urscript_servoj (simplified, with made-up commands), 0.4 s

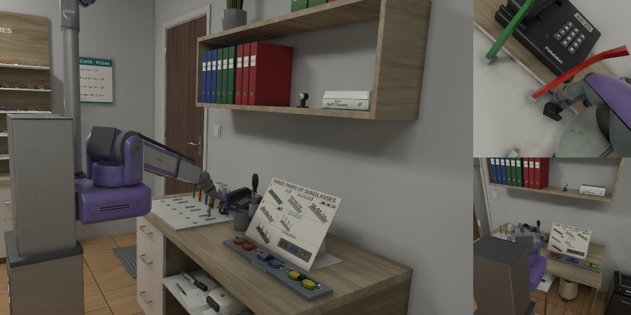R joints -33 70 203 -29 -41 48, 702 371 24, 0 0 -100, 100 3 0, 91, tips 15 -5 122, 24 101 120, 7 102 123, -9 31 79, -18 32 70. Torso joints 706. Base. Camera -307 -1211 618, 57 81 -15, 82 -57 4
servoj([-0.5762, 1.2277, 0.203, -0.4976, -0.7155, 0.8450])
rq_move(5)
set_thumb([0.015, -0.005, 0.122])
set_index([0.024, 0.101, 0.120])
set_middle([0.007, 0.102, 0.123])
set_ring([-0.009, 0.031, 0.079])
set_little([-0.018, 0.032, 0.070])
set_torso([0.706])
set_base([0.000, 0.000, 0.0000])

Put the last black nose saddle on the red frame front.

servoj([-0.5791, 1.2274, 0.201, -0.4994, -0.7168, 0.8487])
rq_move(92)
set_thumb([0.015, 0.012, 0.122])
set_index([0.024, 0.084, 0.123])
set_middle([0.006, 0.084, 0.123])
set_ring([-0.009, 0.031, 0.078])
set_little([-0.018, 0.033, 0.070])
set_base([0.000, 0.000, -0.0001])
